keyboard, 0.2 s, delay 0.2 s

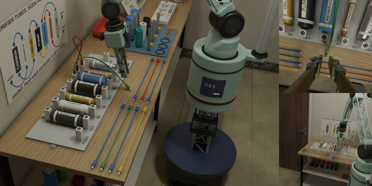R -26 964 1493, 22 98 -4, 20 0 98, 24. Base. Camera 1075, 3 59 81, 100 -5 0

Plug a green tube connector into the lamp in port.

> d4 f16 s1
